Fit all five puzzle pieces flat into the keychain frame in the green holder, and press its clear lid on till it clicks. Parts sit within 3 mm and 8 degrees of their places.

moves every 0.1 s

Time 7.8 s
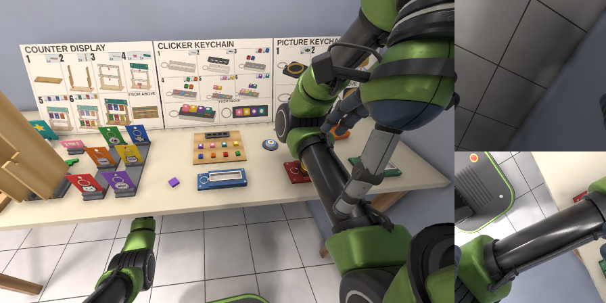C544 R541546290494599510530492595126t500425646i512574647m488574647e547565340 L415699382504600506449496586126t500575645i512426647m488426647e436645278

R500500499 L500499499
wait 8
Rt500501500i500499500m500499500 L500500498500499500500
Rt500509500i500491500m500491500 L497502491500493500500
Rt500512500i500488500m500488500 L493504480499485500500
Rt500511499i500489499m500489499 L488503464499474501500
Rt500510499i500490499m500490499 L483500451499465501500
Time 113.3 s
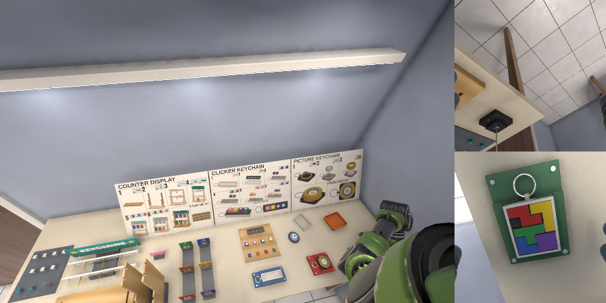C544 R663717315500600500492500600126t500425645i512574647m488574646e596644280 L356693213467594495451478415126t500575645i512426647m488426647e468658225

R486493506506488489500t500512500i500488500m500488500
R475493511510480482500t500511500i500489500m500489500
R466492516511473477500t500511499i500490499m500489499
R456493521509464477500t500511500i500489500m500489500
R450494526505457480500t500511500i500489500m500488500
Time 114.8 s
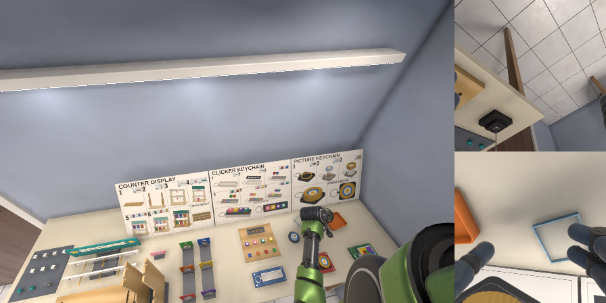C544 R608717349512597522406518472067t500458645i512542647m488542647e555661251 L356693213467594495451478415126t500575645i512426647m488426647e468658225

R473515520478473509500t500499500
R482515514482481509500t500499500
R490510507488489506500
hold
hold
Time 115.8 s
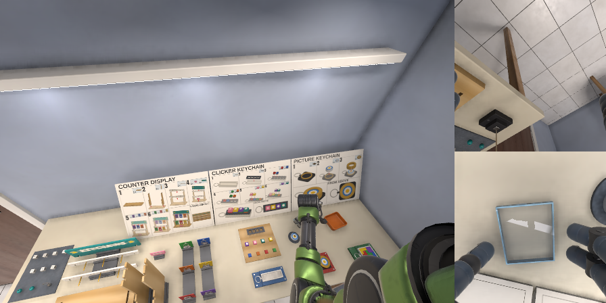C544 R600723354500600499416499445067t500457645i512541646m488541647e559659263 L356693213467594495451478415126t500575645i512426647m488426647e468658225

R500514500500501500500
R500515499
R500511499
hold
hold
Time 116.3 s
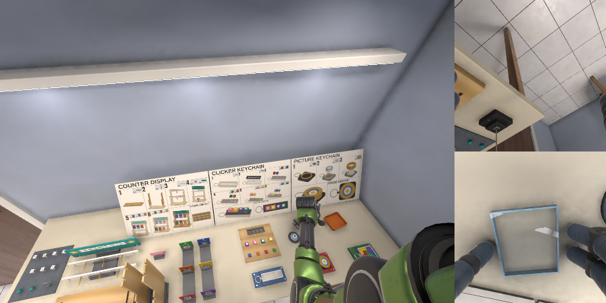C544 R600728354500600499416499446067t500457645i512541646m488541647e559659264 L356693213467594495451478415126t500575645i512426647m488426647e468658225

hold
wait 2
Rt500505500i500495500m500495500
hold
Rt500505500i500495500
Rt500505500i500495500m500495500
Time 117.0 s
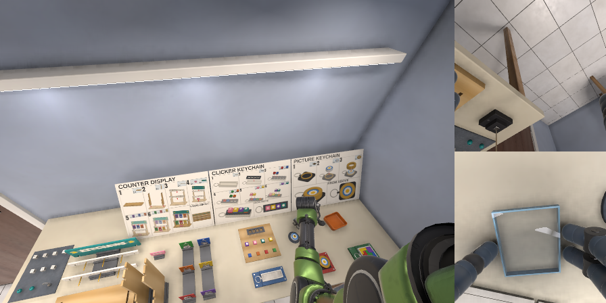C544 R600728354500600499416499446059t500461645i512537646m488538647e559659264 L356693213467594495451478415126t500575645i512426647m488426647e468658225

Rt500505500i500495500m500495500
Rt500505500i500495500m500495500
Rt500501500i500500501m500499500
Rt500503500i500498500m500498500
R500499499m500499500
R500497499
R500493499
R500489499
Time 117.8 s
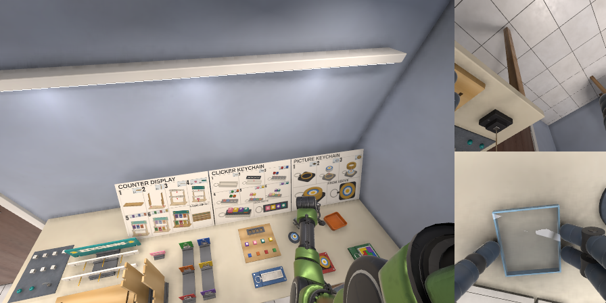C544 R599727354499600499416499446056t500463646i512535647m488536647e559659263 L356693213467594495451478415126t500575645i512426647m488426647e468658225

R500489499
hold
hold
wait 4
R501499499
hold
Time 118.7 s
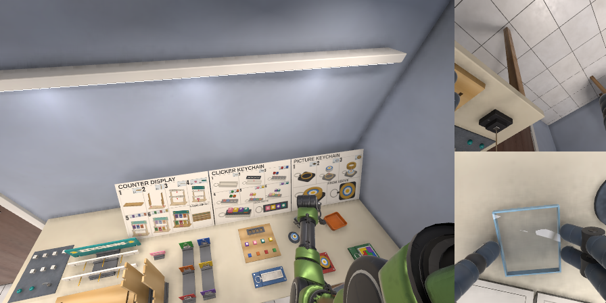C544 R599725354500600499416499446056t500463646i512535647m488536647e559659263 L356693213467594495451478415126t500575645i512426647m488426647e468658225

hold
hold
R503492497506504498500
R508484493513508495500
R516480486520515492500
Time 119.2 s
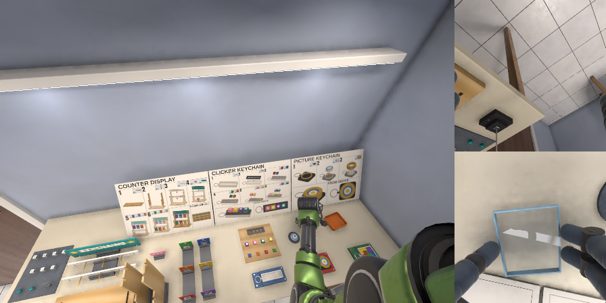C544 R601722353503600508413506451056t500463646i512535647m488536647e558660260 L356693213467594495451478415126t500575645i512426647m488426647e468658225

R524480480524523491500
R536482473523533493500
R546484469519541497500
R553488466514547502500
R557491465511549506500
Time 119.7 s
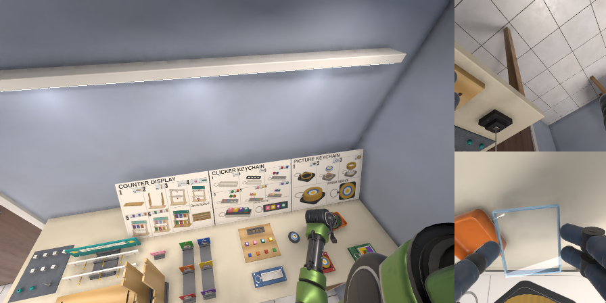C544 R619716342519594529402518505056t500463646i512535647m488536647e555661249 L356693214467594495451478415126t500575645i512426647m488426647e468658225

R558494465509551508500
R559496464508551509500
R559499463508551509500
R558501463508551510500
R557504465504550513500
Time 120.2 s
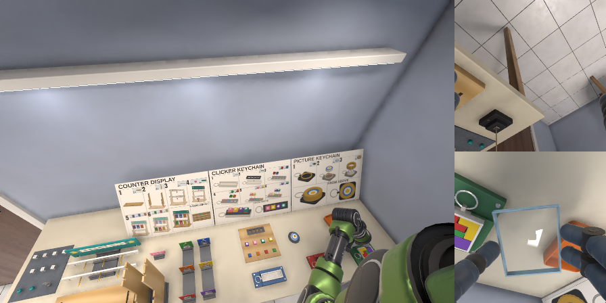C544 R643715327526593525430501571056t500463646i512535647m488536647e562660257 L356693213467594495451478415126t500575645i512426647m488426647e468658225

R555506467500547516500
R549509472493541521500
R540511478489534524500
R529512484488525523500
R519511489489517519500 L500500499
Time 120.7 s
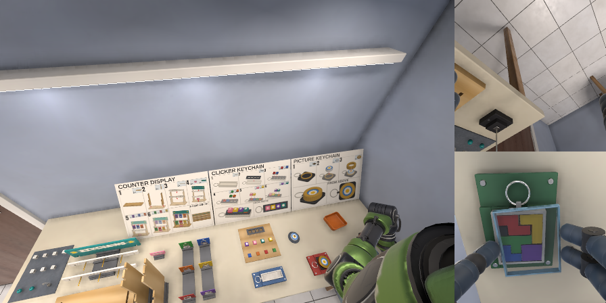C544 R661720317505600504476497597056t500463646i512535647m488536647e586650275 L356693213467594495451478415126t500575645i512426647m488426647e467658225

R510507493493509512500
hold
hold
hold
R499499499
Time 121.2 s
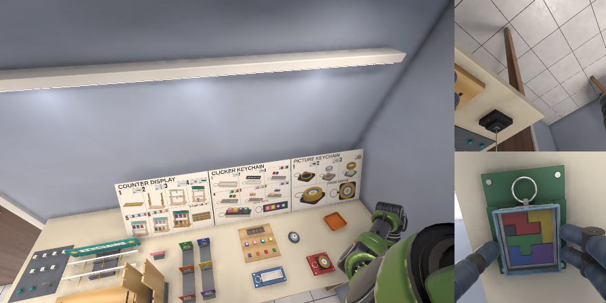C544 R662722316498600500482500598056t500463646i512535647m488536647e596643281 L356693213467594495451478415126t500575645i512426647m488426647e468658225

hold
hold
hold
R500499499
R500500499
R500501499
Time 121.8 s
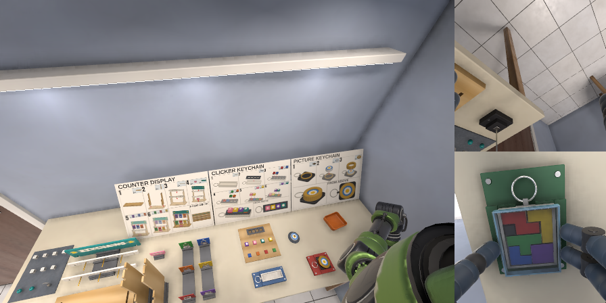C544 R662722316498600500482500598056t500463646i512535647m488536647e596643281 L356693213467594495451478415126t500575645i512426647m488426647e468658225

hold
R499501499
R499502499
R499502499
R499502499
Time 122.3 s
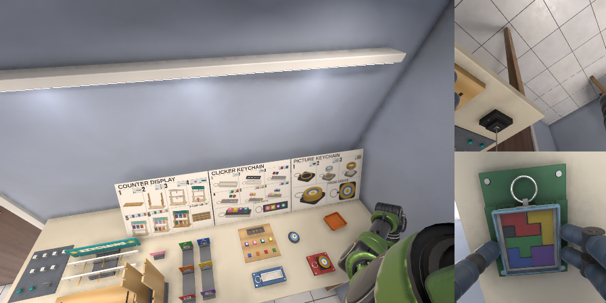C544 R663723316498600500482500598056t500463646i512535647m488536647e596643281 L356693213467594495451478415126t500575645i512426647m488426647e468658225

R499502499
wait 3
Rt500501500i500499500m500499500
Rt500501500i500500501m500499500
Rt500498500i500502500m500502500
Rt500497500i500502500m500503500
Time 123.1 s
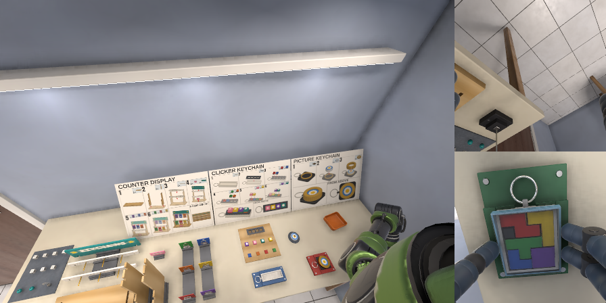C544 R662724316498600500482500598058t500462646i512537647m488537647e596643281 L356693213467594495451478415126t500575645i512426647m488426647e468658225

Rt500498500
Ri500502500
R500498499
R500496499
R499493499
R499491498500500499500
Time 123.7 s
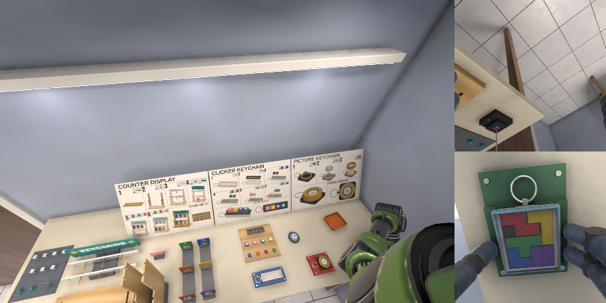C544 R662723316498600500482500598061t500460646i512539647m488539647e596643281 L356693213467594495451478415126t500575645i512426647m488426647e468658225

R498491498500500498500
R499493499
R499495499
R499497499500500499500
hold
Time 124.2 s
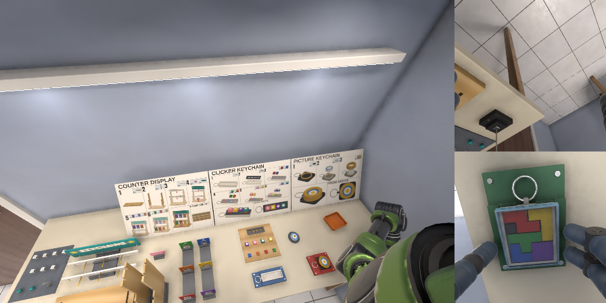C544 R662721316500600500482500598061t500460646i512539647m488539647e595644280 L356693213467594495451478415126t500575645i512426647m488426647e468658225

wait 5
R499499499
hold
hold
Rt500508500i500492500m500492500
Rt500512500i500488500m500488500
Rt500512500i500488500m500488500
Rt500503499i500497499m500498499
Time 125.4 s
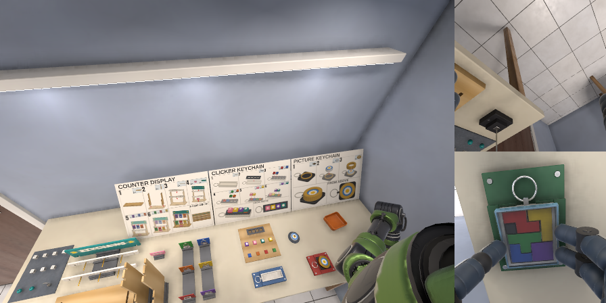C544 R662721316500600500482500598041t500471646i512529647m488529647e594644280 L356693213467594495451478415126t500575645i512426647m488426647e468658225

Rt500504499i500497499m500497499
Rt500502500m500499500
Rt500503500i500497500m500497500
Rt500502500
Ri500498500m500497500
Rt500502500m500499500
Rt500502500i500499500m500499500
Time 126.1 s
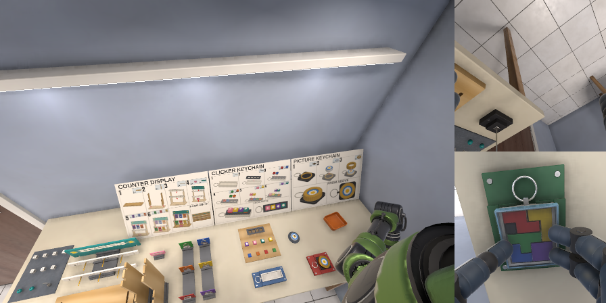C544 R662721316500600500482500598032t500476645i512524646m488525646e594644280 L356693213467594495451478415126t500575645i512426647m488426647e468658225

Rt500501500
Rt500502500i500498500m500498500
Rt500499500i500499500m500499500
R499500498
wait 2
R499500499
hold
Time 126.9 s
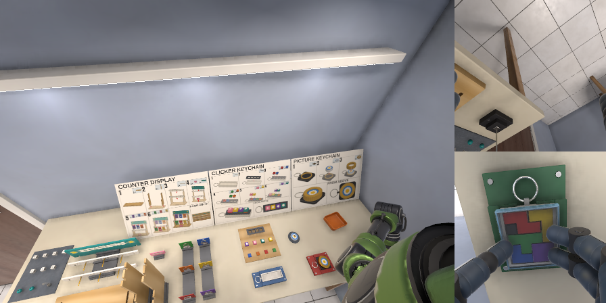C544 R662721316500600500482500598031t500475645i512523646m488524646e594645280 L356693213467594495451478415126t500575645i512426647m488426647e468658225

R499501499
R499503499
R499505499i500501501
R499506499
R499507499
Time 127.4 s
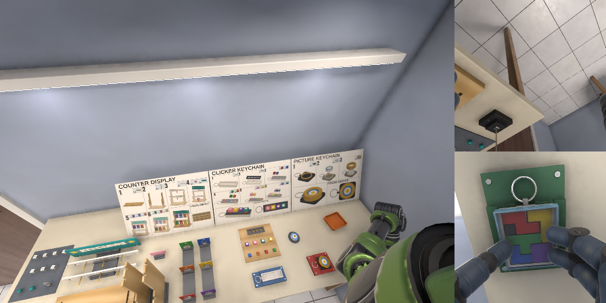C544 R663722316500600500482500598031t500475645i512523646m488524646e595644281 L356693213467594495451478415126t500575645i512426647m488426647e468658225

R499509498
R500506499
R500506499
hold
Rm500500501
Rt500501501
Rt500502500i500499500m500499500
hold
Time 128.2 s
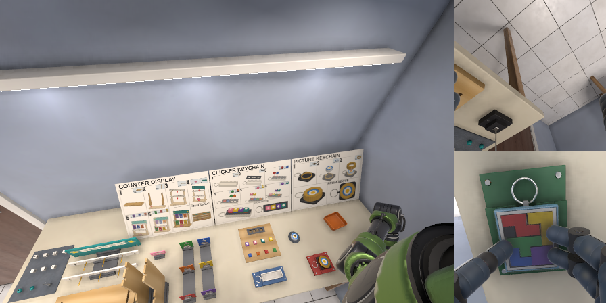C544 R663722316500600500482500598031t500475645i512523646m488523646e596644281 L356693213467594495451478415126t500575645i512426647m488426647e468658225

hold
R499495498t500499500i500501500m500501500
R498482498501500498500t500489501i500511501m500511501
R495466496504500494500t500477501i500523501m500523501
R490454493507500490500t500476500i500525500m500525500
R485457489509500486500
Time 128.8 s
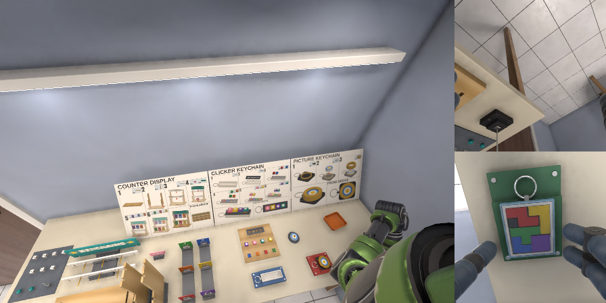C544 R661714315505600503482498598069t500456646i512542647m488542648e588649275 L356693213467594495452478415126t500575645i512426647m488426647e467658224

R482465488511500483500
R482478488511500482500
R484486489511500483500
R488493492508500488500
R494496495505500493500
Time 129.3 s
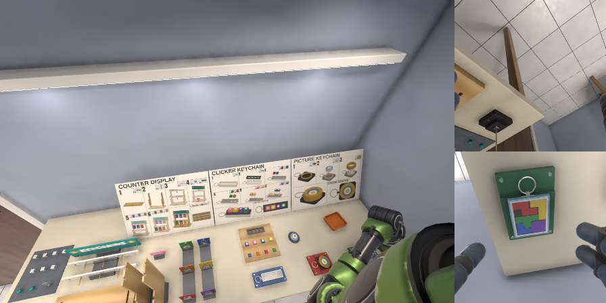C544 R655704311528594518480488597084t500449646i512550647m488550647e572658262 L356693213467594495451478415126t500575645i512426647m488426647e468658225

hold
hold
hold
hold
hold
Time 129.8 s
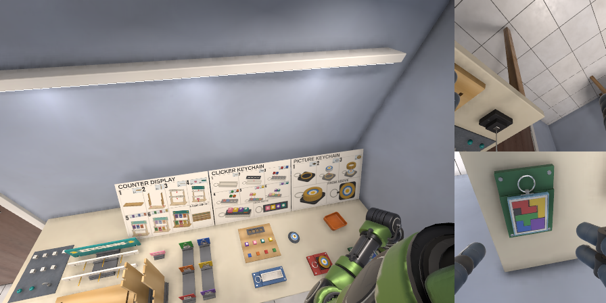C544 R655704311530593520480486597084t500449646i512550646m488550647e570658261 L356693213467594495451478415126t500575645i512426647m488426647e468658225

hold
hold
hold
hold
hold
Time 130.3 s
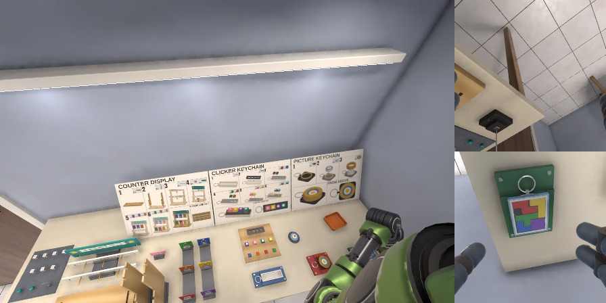C544 R655704311530593520480486597084t500449646i512550646m488550647e570658261 L356693213467594495451478415126t500575645i512426647m488426647e468658225

done
